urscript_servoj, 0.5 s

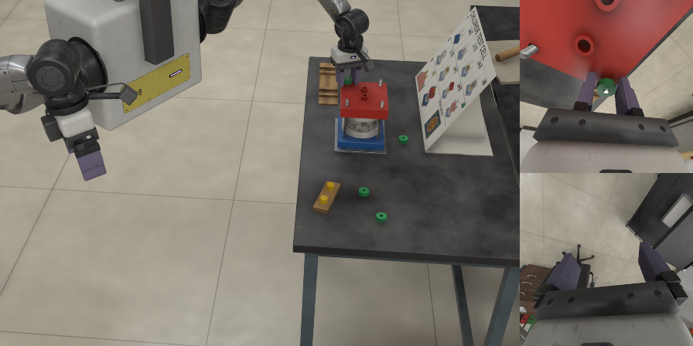R joints 5 108 22 127 -61 92 -26, 334 -382 1310, 14 6 -99, 92 -37 10, 94. L joints 64 113 -100 113 -94 55 -33, 195 621 963, 0 0 -100, -54 -84 0, 34. Torso joints 421. Base. Camera 1253 -976 2088, -52 60 -61, 75 66 0
servoj([0.0927, 1.8911, 0.3865, 2.2093, -1.0674, 1.5990, -0.4601]) # right
rq_move(0) # right
servoj([1.1186, 1.9735, -1.7491, 1.9701, -1.6406, 0.9573, -0.5683]) # left
rq_move(163) # left
set_torso([0.421])
set_base([0.000, 0.000, 0.0000])

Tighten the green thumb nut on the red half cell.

servoj([1.1606, 1.9775, -1.7745, 1.9693, -1.6469, 0.9727, 0.5327]) # left
